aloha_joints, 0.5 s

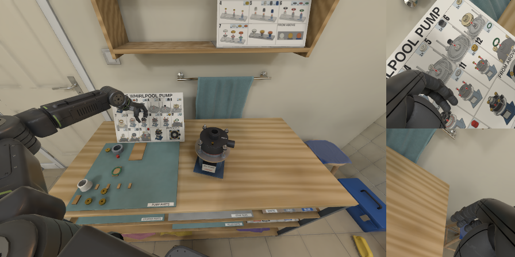R joints 26 107 -4 119 98 -69 29, 419 -384 383, 0 0 -100, 100 0 0, 81, tips 13 -10 103, 18 89 104, 3 90 105, -11 90 102, -24 88 86. L joints 94 74 -100 84 86 -47 11, 573 456 191, 0 -1 -100, -100 4 0, 35, tips 13 -15 105, 20 -63 105, 5 -63 105, -8 -34 56, -18 -33 50. Torso joints 717. Base. Head 18 42. Camera 132 26 614, 71 23 -67, 31 -95 0
[1.643, 1.287, -1.753, 1.468, 1.499, -0.816, 0.184, 0.43, 0.013, -0.015, 0.105, 0.020, -0.063, 0.105, 0.005, -0.063, 0.105, -0.008, -0.034, 0.056, -0.018, -0.033, 0.050, 0.460, 1.870, -0.070, 2.085, 1.711, -1.202, 0.506, 1.00, 0.013, -0.010, 0.103, 0.018, 0.089, 0.104, 0.003, 0.090, 0.105, -0.011, 0.090, 0.102, -0.024, 0.088, 0.086, 0.717, 0.000, 0.000, 0.000, 0.313, 0.731]

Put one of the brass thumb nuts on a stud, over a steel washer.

[1.498, 1.488, -1.758, 1.375, 1.657, -0.667, -0.057, 0.44, 0.013, -0.015, 0.105, 0.020, -0.063, 0.105, 0.005, -0.063, 0.105, -0.009, -0.033, 0.055, -0.018, -0.033, 0.049, 0.457, 1.870, -0.068, 2.085, 1.711, -1.201, 0.506, 1.00, 0.013, -0.010, 0.103, 0.018, 0.089, 0.104, 0.003, 0.090, 0.105, -0.011, 0.090, 0.102, -0.024, 0.088, 0.086, 0.717, 0.000, 0.000, 0.000, 0.313, 0.731]
